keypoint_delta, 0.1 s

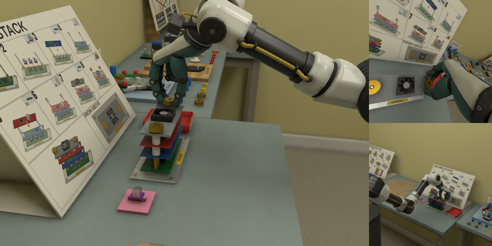R -23 266 742, 0 100 0, -77 0 64, 21, tips 15 27 125, 24 63 126, 6 64 126, -10 40 66, -22 39 60. Base. Camera 372, 1 40 92, 100 -3 0

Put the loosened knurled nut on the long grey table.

R500500500489500509513500489t501511497i499495498m500494497r500500498l501500498 B500500500
